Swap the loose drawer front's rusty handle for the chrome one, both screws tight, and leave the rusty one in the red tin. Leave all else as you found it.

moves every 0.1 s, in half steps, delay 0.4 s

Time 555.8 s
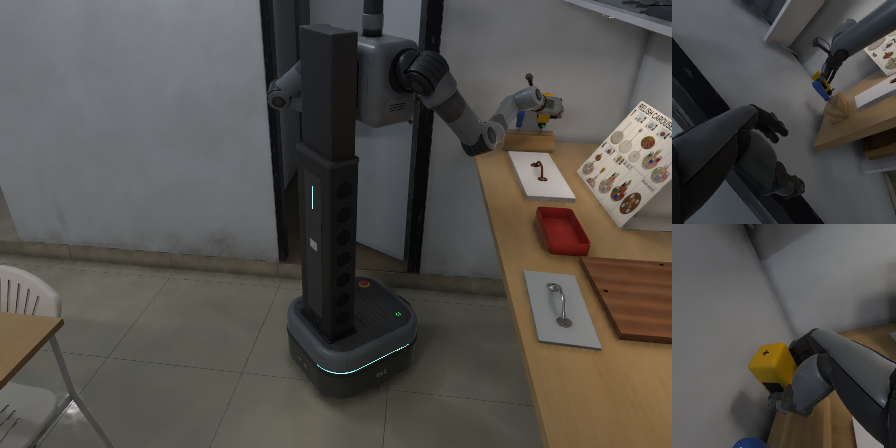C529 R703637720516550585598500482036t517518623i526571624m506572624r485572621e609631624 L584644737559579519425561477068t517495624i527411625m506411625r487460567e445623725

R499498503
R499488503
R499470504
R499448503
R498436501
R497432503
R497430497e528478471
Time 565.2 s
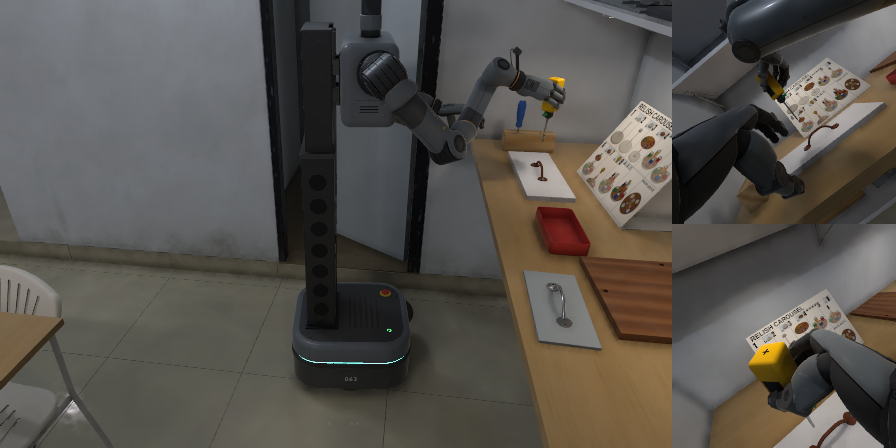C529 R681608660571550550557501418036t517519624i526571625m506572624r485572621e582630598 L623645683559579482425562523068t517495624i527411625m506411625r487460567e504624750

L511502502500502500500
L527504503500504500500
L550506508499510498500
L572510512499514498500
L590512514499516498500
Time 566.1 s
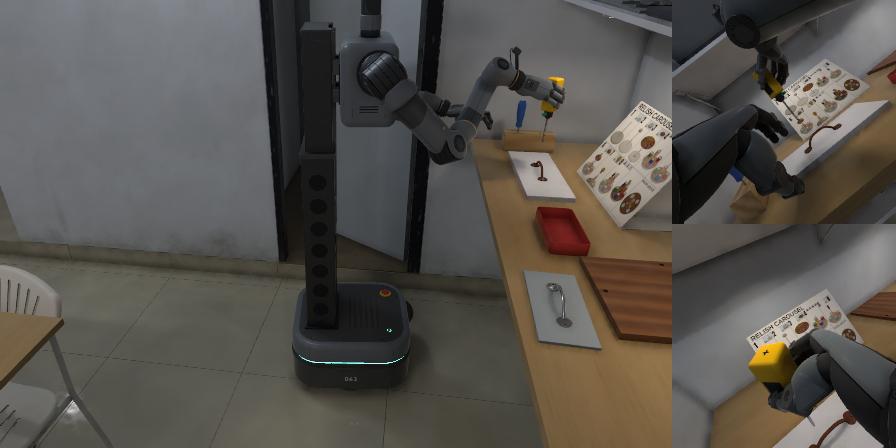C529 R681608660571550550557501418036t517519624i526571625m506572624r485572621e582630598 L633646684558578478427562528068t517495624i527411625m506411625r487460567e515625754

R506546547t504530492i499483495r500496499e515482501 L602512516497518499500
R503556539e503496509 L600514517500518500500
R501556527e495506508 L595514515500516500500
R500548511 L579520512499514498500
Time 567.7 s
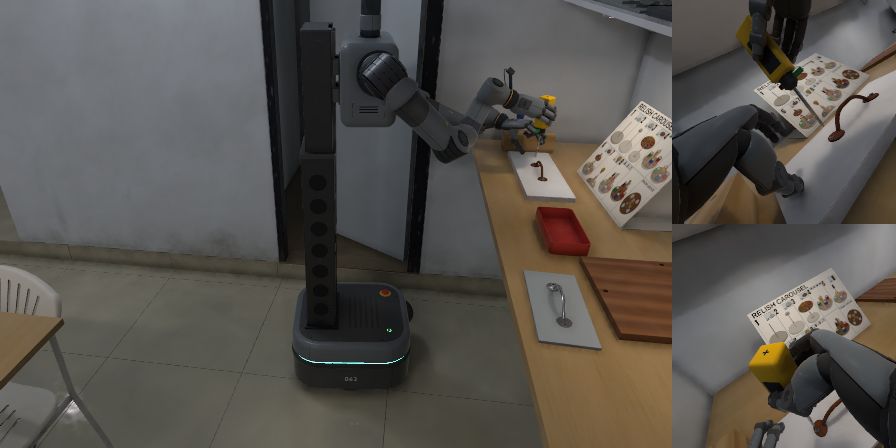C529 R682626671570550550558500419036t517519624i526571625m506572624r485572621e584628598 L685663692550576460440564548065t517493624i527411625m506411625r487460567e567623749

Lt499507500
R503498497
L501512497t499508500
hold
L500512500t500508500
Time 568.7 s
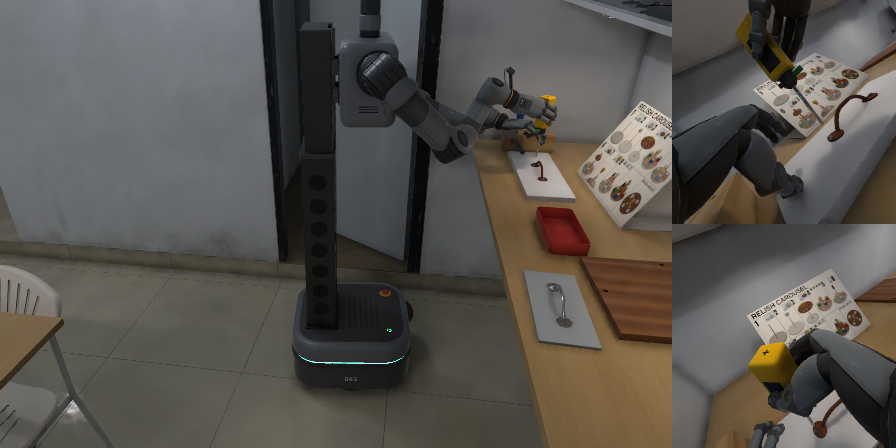C529 R682626671570550550558500419036t517518624i526571625m506572624r485572621e584628598 L685663692550577460440564548066t517493624i527411625m506411625r487460567e567622750

R504526501 Lt500511498
R503524503503502501500
R503520501 Lt500511498
R500516500500500500500
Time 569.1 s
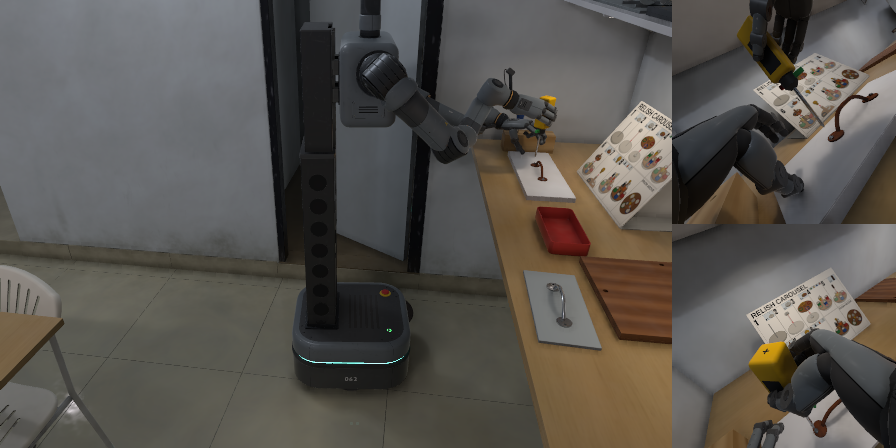C529 R682628671570550550558500419036t518519623i526571625m506572624r485572621e584629598 L685663692550577460440564548066t517493624i527411625m506411625r487460567e567622750

R500518500 Lt500511499
R502524499
R504528501t501529492i499482495r500497500
R504528501
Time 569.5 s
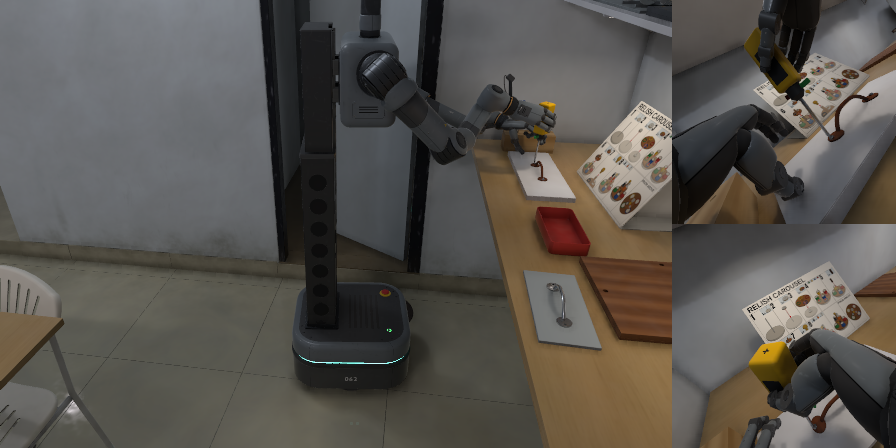C529 R683632671571550550557501418036t518519623i526571625m506572624r485572621e583629598 L685663692550577460440564548067t517494623i527411625m506411625r487460567e567622750

hold
hold
Lt502510499
R506526500 Lt502509499
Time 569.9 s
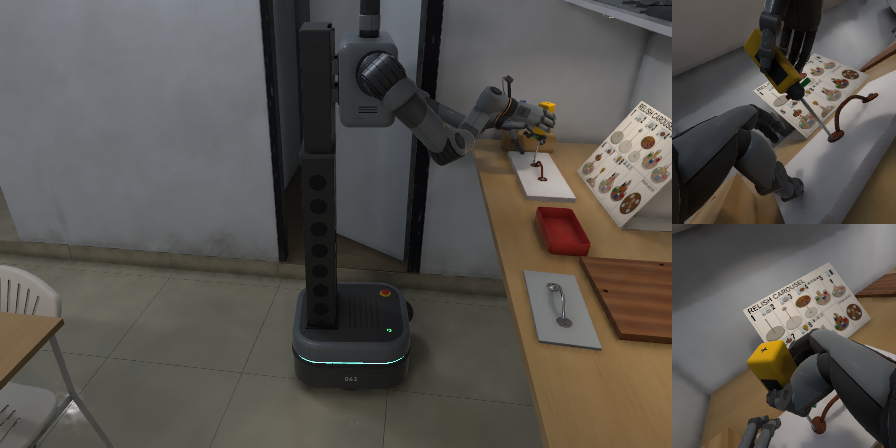C529 R682633671572548550558500418036t520519623i526572625m506571624r485571621e583630598 L685663692550576460440564548067t516495623i527411625m506411625r487460567e567623749

Rr500495499
Lt502508499
R504524501 Lt502508499
Lt503507499
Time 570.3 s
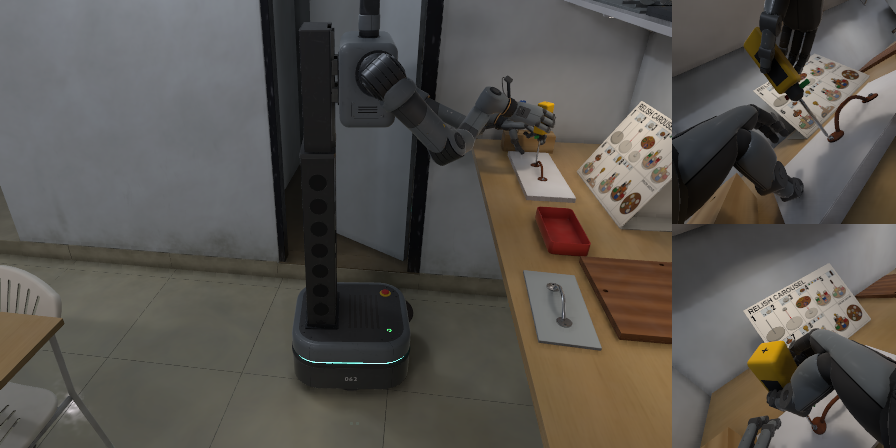C529 R682632671572548550558499418036t520519623i526571625m506572624r485572621e583630598 L685663692551576460441565548067t516495623i527411625m506411625r487460567e567623749

hold
L502512499t502508499
R504524499
Lt502509499
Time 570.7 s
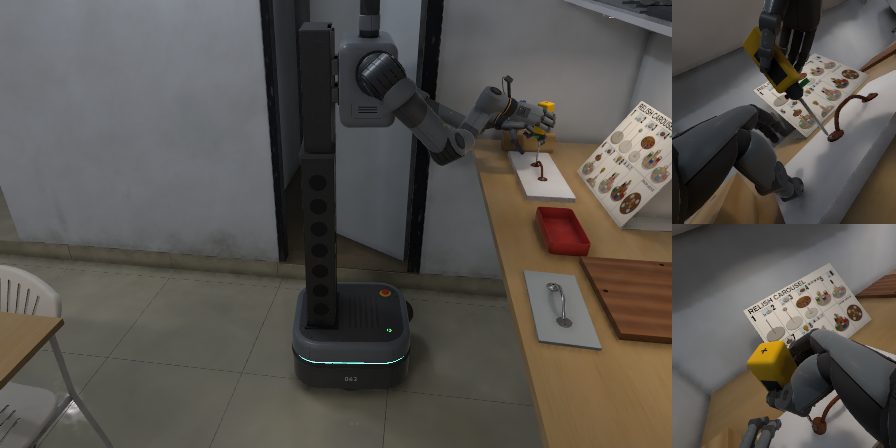C529 R682632671572548550558500418036t521519624i526571624m506571624r485571621e583630598 L685663692550576460440565548066t517494623i527411625m506411625r487460567e567623749

hold
hold
hold
hold
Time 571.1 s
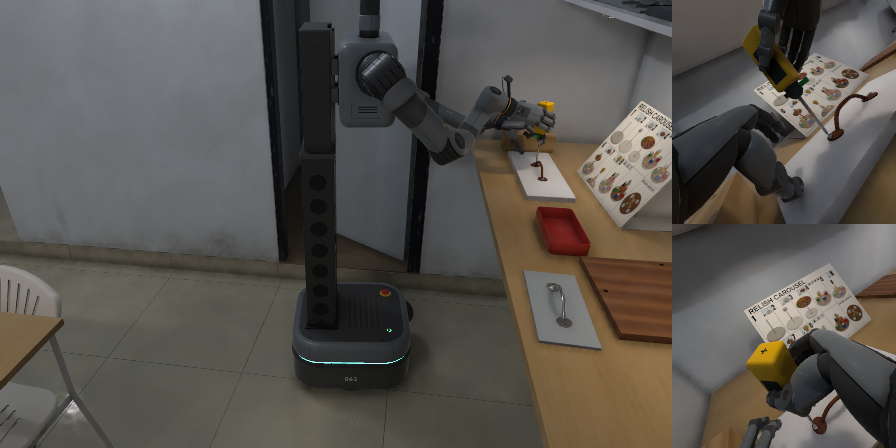C529 R682632671572548550558499418036t520519624i526571624m506571624r485571621e583630598 L685663692550576460440564548066t517494622i527411625m506411625r487460567e567623749

Lt501509499
hold
hold
R504526501 Lt501509499
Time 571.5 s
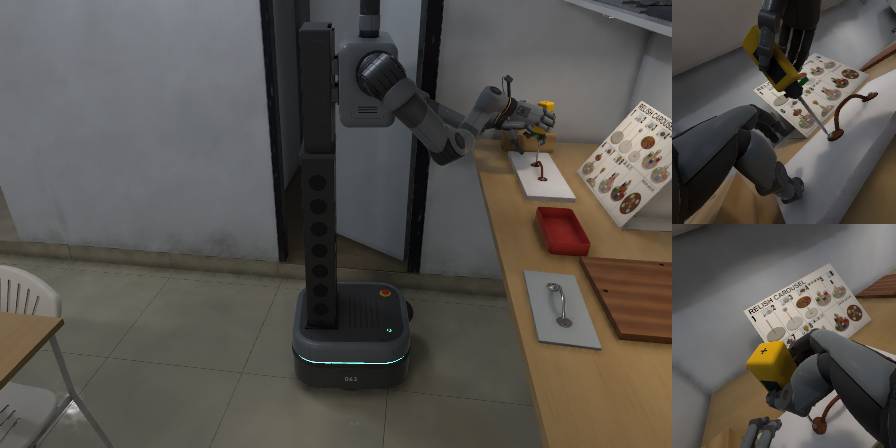C529 R682632671572548550558499418036t520519624i526571624m506571624r485571621e583630598 L685663692550576460440564548067t517495622i527411625m506411625r487460567e567623749

R504526501
R504524501 Lt501509499
hold
Lt501509499
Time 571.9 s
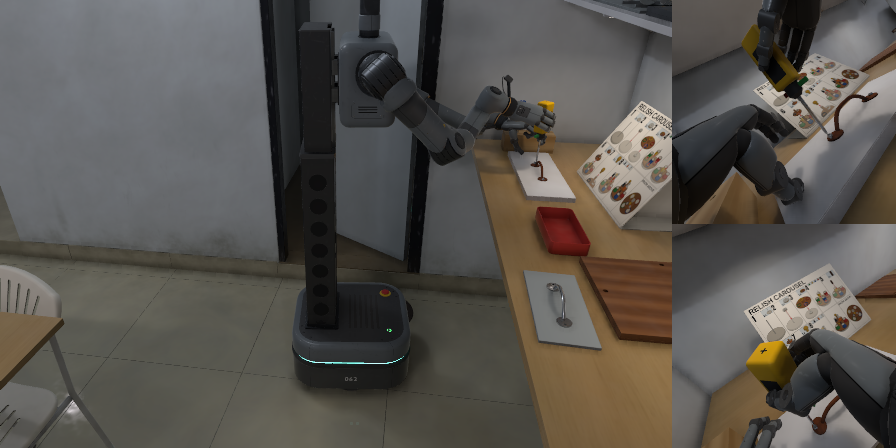C529 R682632671572548550558499418036t520519624i526571624m506571624r485571621e583630598 L685663692550576460441565548068t517495621i527411625m506411625r487460567e567623749

Lt501509499
Lt501510499
R502510499 Lt500510499
hold
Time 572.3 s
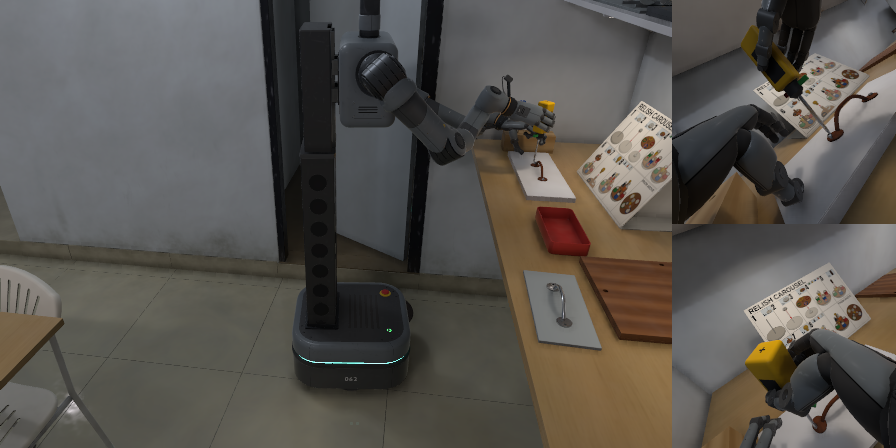C529 R682632671571548551558500418036t521519624i526571624m506571624r485571621e583630598 L685663692550576460440565548068t517496621i527411625m506411625r487460567e567623749

hold
Lt499511499
hold
R503504501 Lt499512499
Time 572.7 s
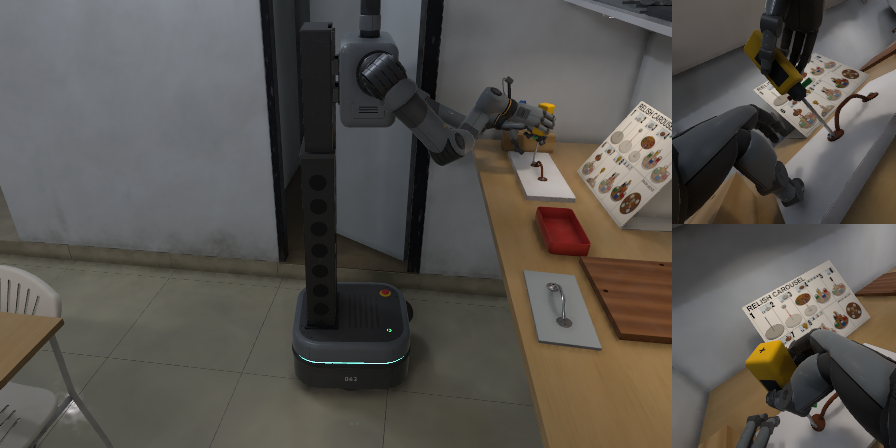C529 R682634671571549550558501418036t520519624i526571624m506571624r485571621e582630598 L685663692550576460440564548069t518496621i527411625m506411625r487460567e567623749

R503500501
R503494501e505494496 Lt499512499
R503490501
R503490501 Lt499512498
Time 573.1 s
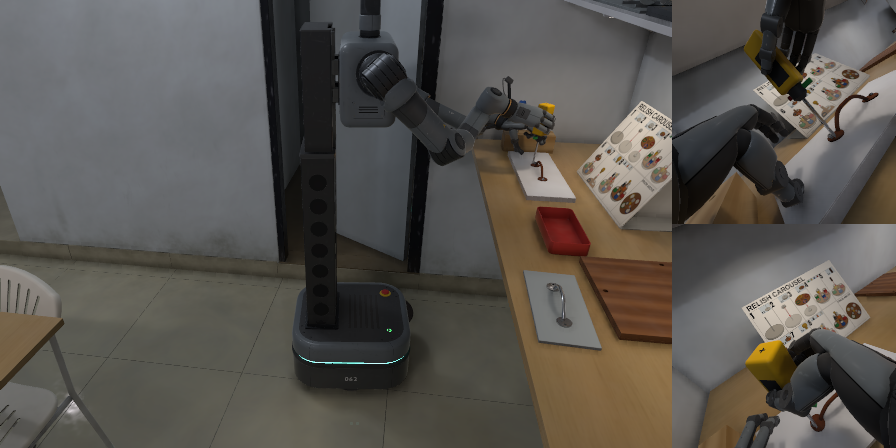C529 R682634671571550550558501418036t520519624i526571624m506571624r485571621e582630598 L685663692550576460440565548069t517497621i527411625m506411625r487460567e567623749

hold
Rt502530491
R500498500 Lt499510499
Lt498513499
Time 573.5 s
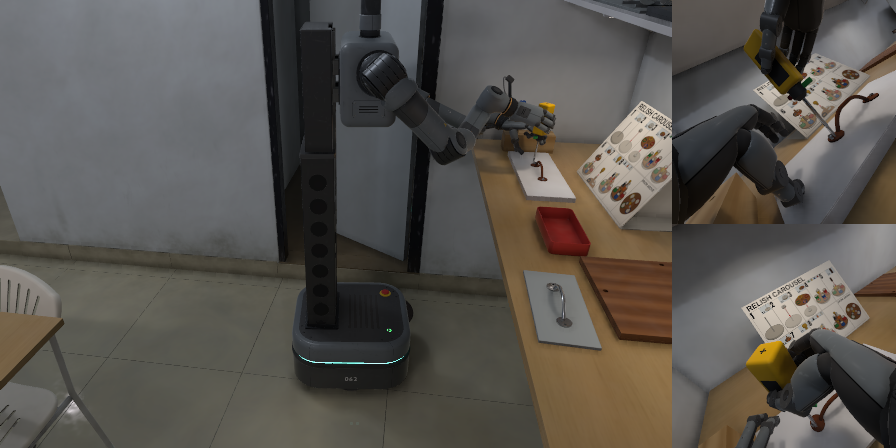C529 R683633671570550550558501418036t519519624i526571624m506571624r485571621e583629598 L685663692550576459440564548070t517497621i527411625m506411625r487460567e567623749

Lt499510499
R503496501 Lt498513498
R503492501t503530491 Lt499510498
R503484501 Lt498513498
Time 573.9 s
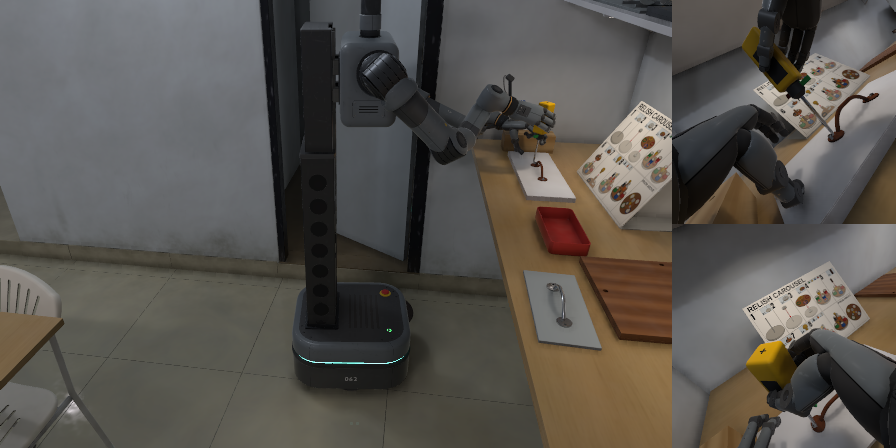C529 R682632671570550550558501418036t519519624i526571624m506571624r485571621e583629598 L685663692550577459440564548070t517497621i527411625m506411625r487460567e567623749

R503478501 Lt499510499
R500460500 Lt498513499
R499448492 Lt499510499
R495454462e506500468 Lt498512498
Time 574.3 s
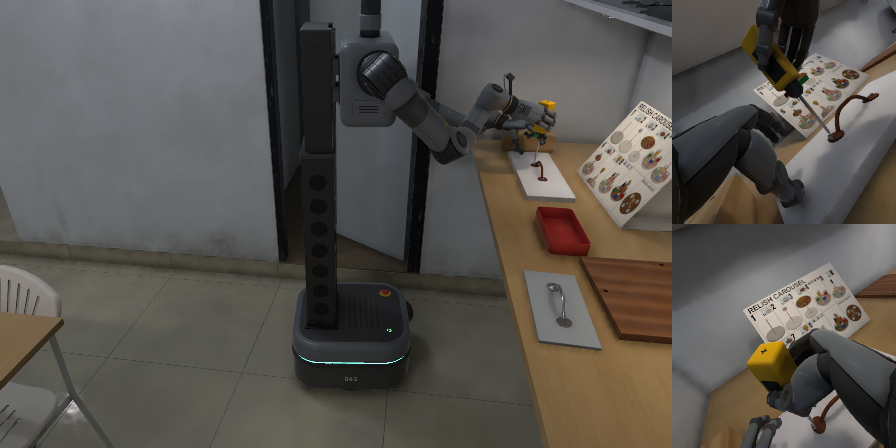C529 R683631671570550550558501418036t519519623i526571624m506571624r485571621e583629598 L685663692550577459440564548070t517497621i527411625m506411625r487460567e567623749

R488472426e503502427 Lt498510498
R485490405t504530491e489510410 Lt498513498
R483498400e468522422 Lt498511499
R484500402e460526430 Lt498513499
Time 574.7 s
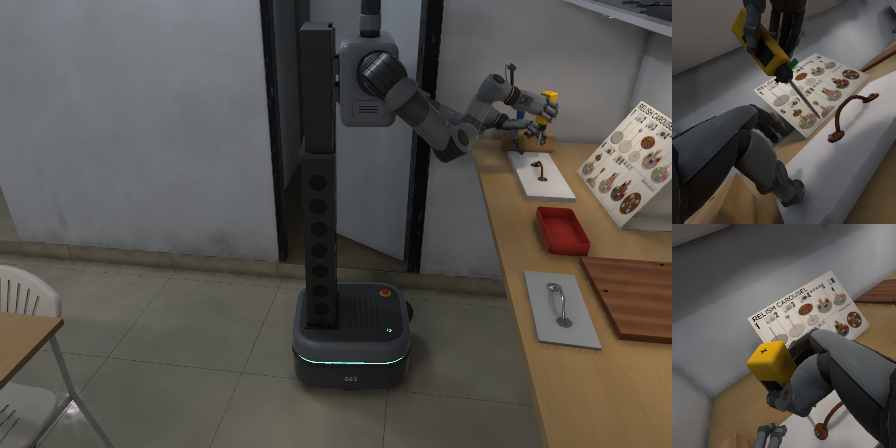C529 R682621668571550550558501418036t520519623i526571624m506571624r485571621e585628596 L685663692550576459440564548069t517497621i527411625m506411625r487460567e567623749

R486502407e460520431 Lt498510499
R490520431e463514445 Lt498512498
R494538455
R499538479 Lt499510498
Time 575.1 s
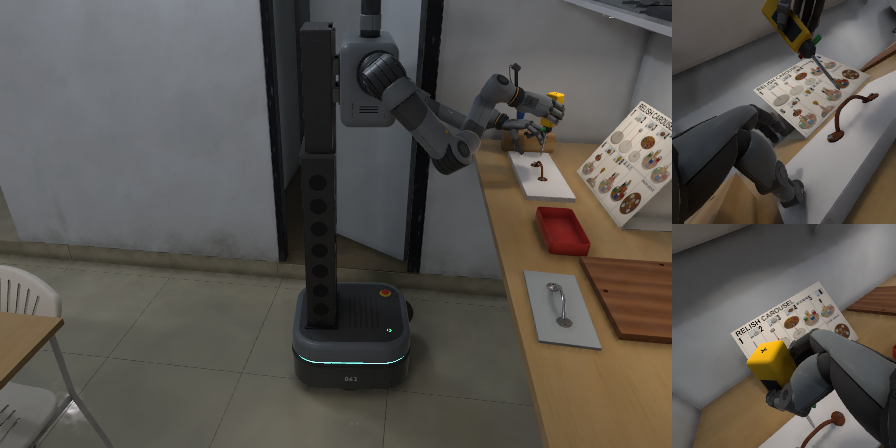C529 R678619646571550550558501418036t521519623i526571624m506571624r485571621e580631578 L685663691550577460440564548070t517497621i527411625m506411625r487460567e567623749

R501530496 Lt499513498
R501518502 Lt499510499
Lt498513499
Lt498510499
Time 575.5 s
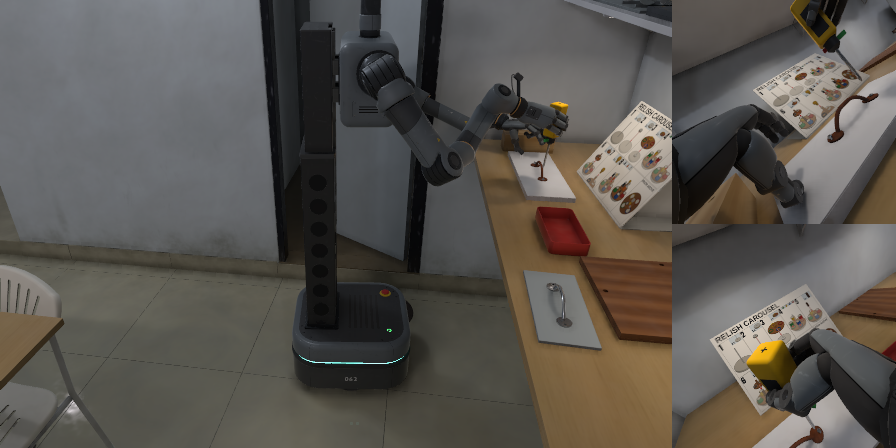C529 R677625635571550550558501418036t521519623i526571624m506571624r485571621e574634570 L685663691550577460440564548070t516498621i527411625m506411625r487460567e567623749

Lt498512498
hold
R503508503497500499500 L499512503
R503516503497500497500 L499510503t499510499
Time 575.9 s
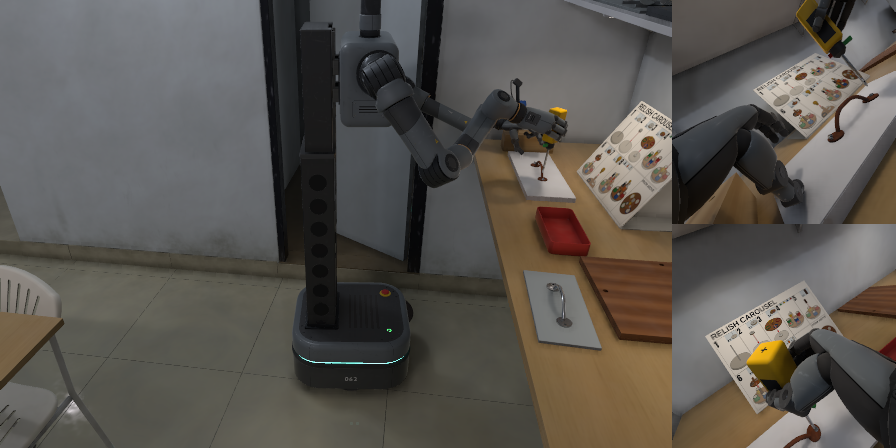C529 R676628635571550550557501418036t521519623i526571624m506571624r485571621e572635570 L685663691550577460440564548070t517497621i527411625m506411625r487460567e567623749

R503522501499500496500 Lt498513498
R502522499499500496500 Lt499510499
R502518499 Lt498512498
R500516500 Lt499510498
R501516502e498500494 Lt499512498
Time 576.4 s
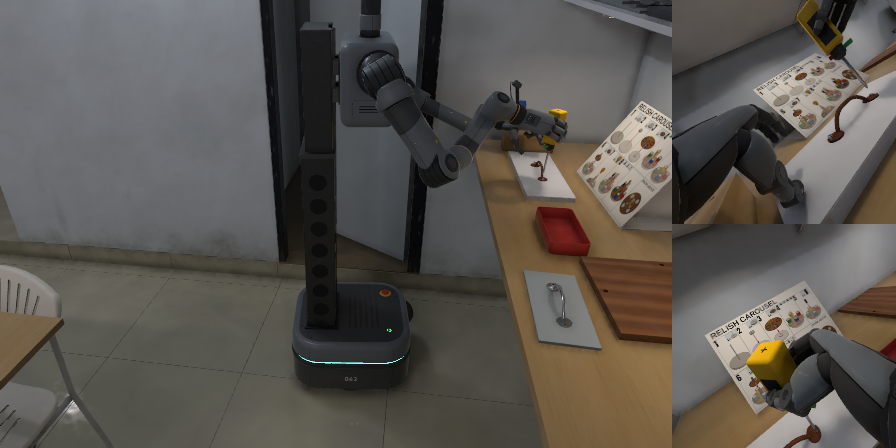C529 R677629635571550550557499418036t521519623i526571624m506571624r485571621e571635570 L685663691550577459440564548070t517498621i527411625m506411625r487460567e567623749

R501518502 Lt499510499
R502522499 Lt499513499
R503526501499500503500 Lt499510499
Lt499512498
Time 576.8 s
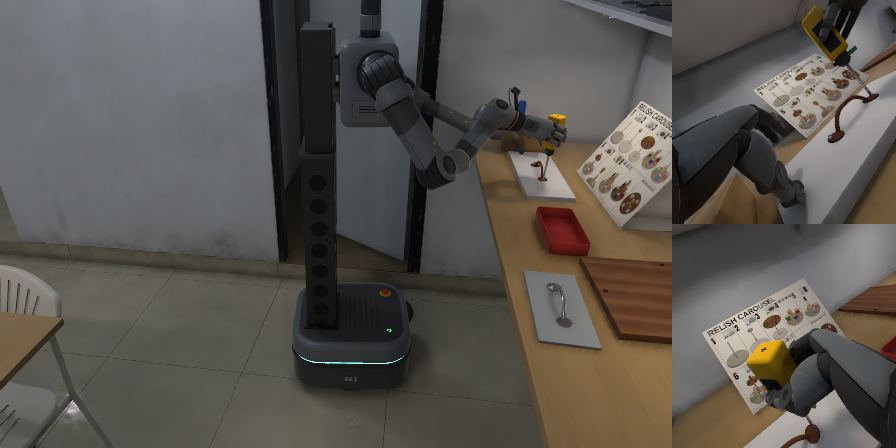C529 R677633635572548549557498418036t521519623i526571624m506571624r485570621e570636569 L685663691550576459440564548070t517498621i527411625m506411625r487460567e567623749

Rt499529492m500491497r500496499 Lt499509498
R503524501 Lt499511498
Lt500509498
Lt499512498
